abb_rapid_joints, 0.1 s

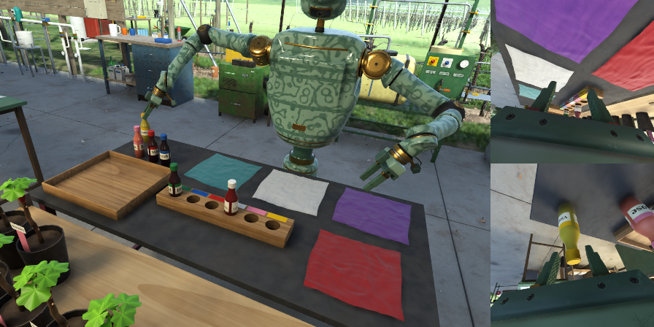R joints 46 104 -87 90 62 -25 78, 285 -738 141, 37 -43 -82, 75 66 0, 49. L joints 18 66 -23 107 117 -80 -33, 413 315 161, 16 -55 -82, 96 28 0, 59. Torso joints 392. Base. Camera 1360 300 666, -80 -36 -48, -44 90 5
T_ROB_R: MoveAbsJ [46.0,104.1,-87.5,90.2,62.1,-25.1,77.8], vmax, fine, tool0;
T_ROB_R: g_MoveTo 49.1;
T_ROB_L: MoveAbsJ [18.1,66.5,-22.6,106.7,116.7,-80.2,-32.7], vmax, fine, tool0;
T_ROB_L: g_MoveTo 59.2;
Set_torso [391.7];
Set_base [0.0,0.0,0.0];

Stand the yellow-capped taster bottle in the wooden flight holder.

T_ROB_R: MoveAbsJ [45.9,103.0,-87.7,88.9,61.6,-24.7,78.0], vmax, fine, tool0;
T_ROB_L: MoveAbsJ [18.0,66.5,-22.6,106.7,116.8,-80.1,-32.8], vmax, fine, tool0;
Set_base [0.1,0.0,0.0];
